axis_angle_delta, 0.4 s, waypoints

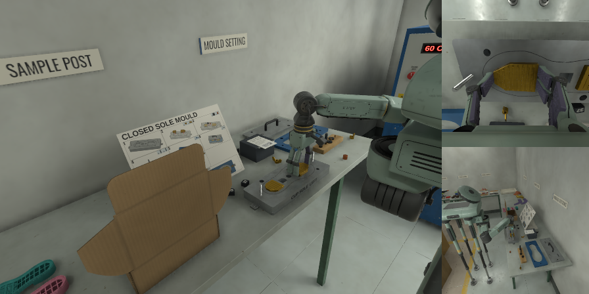R 549 -120 52, 0 0 -100, -2 100 0, 80. Base. Camera 116 555 531, 73 -52 -44, -62 -78 -9

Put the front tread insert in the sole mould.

position: -0.1 0.0 -1.9; rotation: 0.28 0.96 -0.04 0.4; gripper: 6.8
base: 0.0 0.0 0.0
